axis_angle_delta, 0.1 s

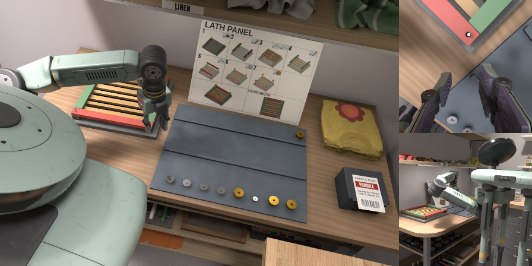R 558 -50 908, 1 1 -100, 77 -64 1, 38. Base. Camera -45 -306 1682, 62 12 -77, 28 -96 8

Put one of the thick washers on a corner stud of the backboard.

position: -4.6 -3.5 0.0; rotation: -0.05 0.06 -1.00 8.5
base: 0.0 0.0 0.0
